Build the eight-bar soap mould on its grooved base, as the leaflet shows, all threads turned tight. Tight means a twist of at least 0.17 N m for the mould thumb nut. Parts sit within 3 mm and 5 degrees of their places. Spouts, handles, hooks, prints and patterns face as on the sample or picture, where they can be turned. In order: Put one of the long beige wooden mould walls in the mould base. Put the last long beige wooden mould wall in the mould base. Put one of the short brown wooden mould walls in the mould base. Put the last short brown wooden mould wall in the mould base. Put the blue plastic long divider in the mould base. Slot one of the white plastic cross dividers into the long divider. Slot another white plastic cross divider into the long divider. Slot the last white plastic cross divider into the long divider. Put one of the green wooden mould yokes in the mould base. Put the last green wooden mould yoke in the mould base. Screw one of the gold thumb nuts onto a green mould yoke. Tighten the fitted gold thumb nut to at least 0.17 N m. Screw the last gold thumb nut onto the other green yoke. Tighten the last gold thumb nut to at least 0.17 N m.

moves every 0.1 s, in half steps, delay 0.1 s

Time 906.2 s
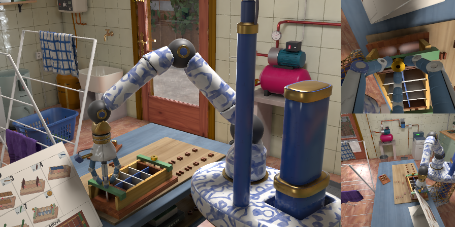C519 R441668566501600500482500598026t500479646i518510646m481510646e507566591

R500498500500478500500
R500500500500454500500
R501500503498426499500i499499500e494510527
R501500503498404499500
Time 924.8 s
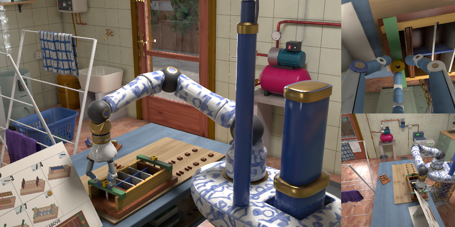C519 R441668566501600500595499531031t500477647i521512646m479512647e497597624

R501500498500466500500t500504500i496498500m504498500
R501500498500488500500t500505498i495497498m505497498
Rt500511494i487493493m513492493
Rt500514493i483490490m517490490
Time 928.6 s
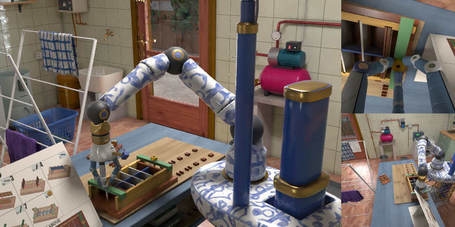C519 R441669566501600500413501451020t500482646i517507645m485509645e502576608

R501496498500558500500
R501498498500558500500
R501498498500558500500i476491486m517486488e504492489
R501498498500558500500i476492486m515485489
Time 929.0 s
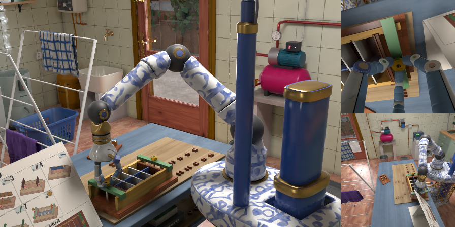C519 R441669566501600500400501490020t500482646i518506645m487510645e504572605

R501498498500558500500
R499498497500544500500t501517491i475493487m513485490
R500498496500530500500
R500500500500498500500t501517491i474495486
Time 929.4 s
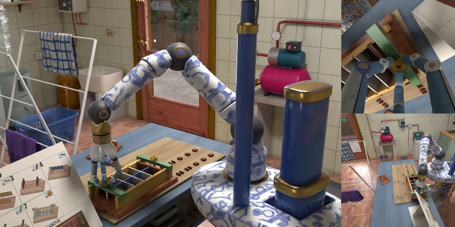C519 R441669566501600499403501525020t500482646i518505645m487510645e504571602

hold
Rt501517491i476496487m515483488
hold
hold
R500500504500506500500t501517491i475496487m517482488
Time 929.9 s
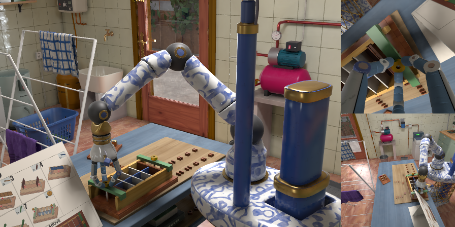C519 R441669566501600499402501522019t500483646i516506645m485510645e504571602

R500500504500514500500t501518490i474496486m518482487
R500500504500524500500
R500500504500530500500
R500500504500534500500t501518490i472497485m517480486
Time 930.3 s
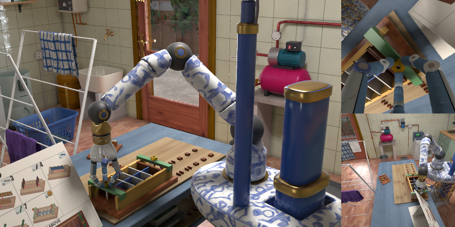C519 R441669566501600499406501534019t500483645i517505645m485511645e505570601

R500500504501536498500t501519490i471498484m517478486
R500498504501536498500t501519490m517477485
R502498505502534501500t501518490i470500484
R502500505502526501500t501518490i470501484m516475485
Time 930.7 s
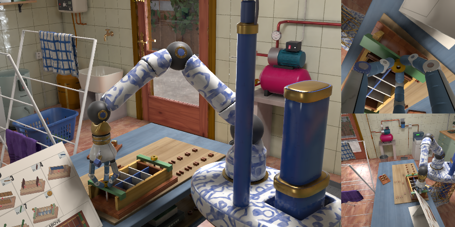C519 R441669566501600499416501555019t500484645i517503645m486512645e505569599

R502500505500518500500t501517490i470502484m515474485
R502498505500514500500t501517491i469503484m514473485
R502498505500514500500t501517491i469504484
R501500503500514500500t501517491i468505484m514472485
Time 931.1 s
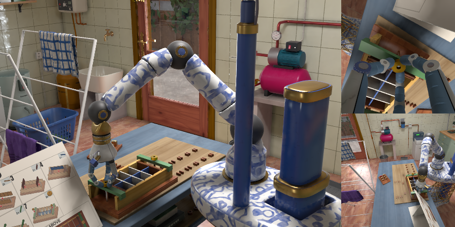C519 R441669566500600499424501564019t500484645i517503645m486513645e505568598

R503498504500514500500t502517490i468505483m514471484
R503498504501514498500t502517490m514471484
R503500504501514498500t502517491i468505484m514470484
R502498501499498502500t502517491
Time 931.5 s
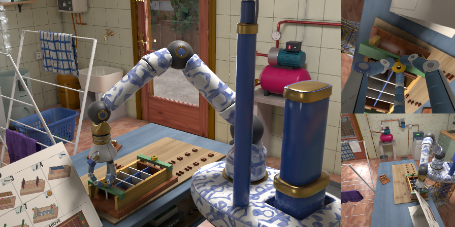C519 R441669566501600500429501571019t500484645i517503645m486513645e505568597

R502498501t502517491
Rt502517491i469505484
Rt502517491
Rt502517491
Rt501512494i477500489m515481488
Rt500504499i494500498m504494498
Rt500499500i500501500m499500500
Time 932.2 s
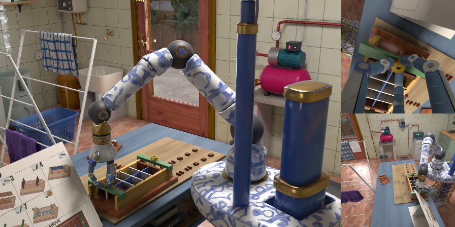C519 R441669566500600499427500568019t500484645i516504645m484512646e506568597

Rt500499500i501502500m499500500
Rt500498500i500502500m498500500
Rt500498500i501502500m497500500
Ri500502500
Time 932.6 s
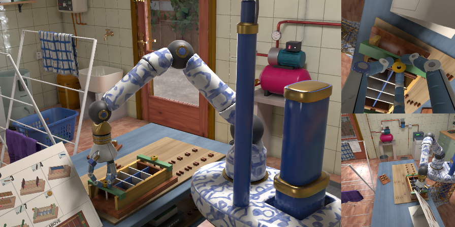C519 R441669566500600499428500569024t500482646i519504645m483514646e506568597

Ri500503500
Ri500502499m500500499
Rm501500500
Ri499501499
hold
Ri499500500
hold
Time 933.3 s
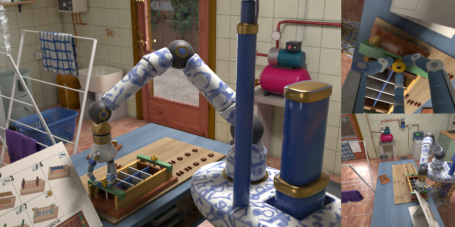C519 R441669566500600499428500569026t500481646i520507645m482514646e506568597

hold
R500496500t500497500i501501500m498501500
R500490500t500495500i502504501m497500500
R502482501t500495501i502506502m496500501
R501474503t500496501
R504462509501496503500m498500500
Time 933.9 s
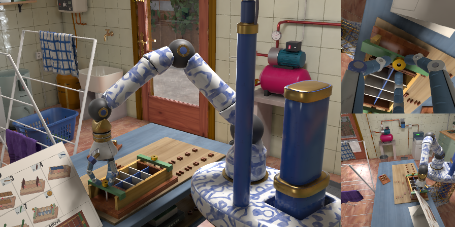C519 R441666566500600499428500569033t500476646i521511646m479514647e507567597

R506452517502494508500t500497500i503502500m497501500
R512444527504492514500t500492500i507504500m493503500
R517438535504490518500t500493500m494503500
R520434546504486521500
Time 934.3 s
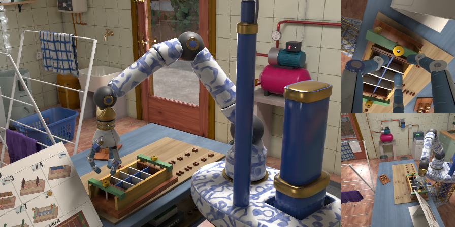C519 R442656570493600501425494566043t500470646i525514646m474515647e514561597

R524430552507484525500
R525430558508484527500
R527430559508484527500
R526434556509484525500
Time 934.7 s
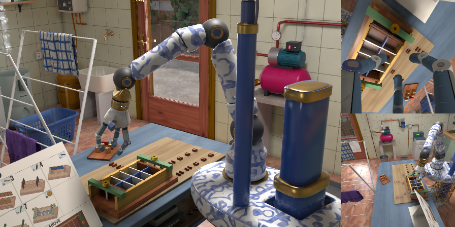C519 R447642581474596503421477556050t500467646i529516647m472517647e534551594

R522440551510484524500
R518450542509488521500
R514460536507490516500
R510470526506492510500
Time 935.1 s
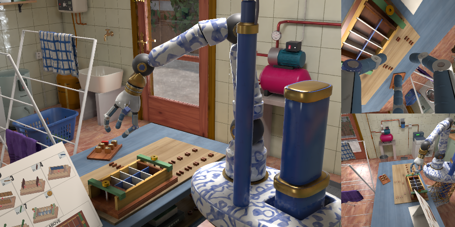C519 R451630591458590506421460546050t500467646i529516647m472517647e552546581

R507480516503496506500
hold
R501498503
hold
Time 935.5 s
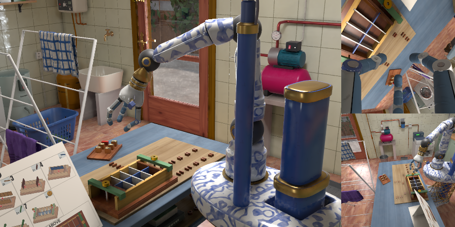C519 R452626594454588506421456543050t500467646i529516647m472517647e556545575

hold
hold
hold
hold
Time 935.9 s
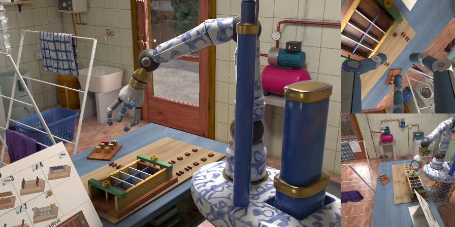C519 R452626594454589506421456544050t500467646i529516647m472517647e556545575

hold
hold
hold
hold
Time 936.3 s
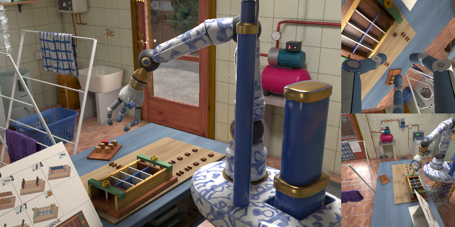C519 R452626594454589506421456544050t500467646i529516647m472517647e556545575

done
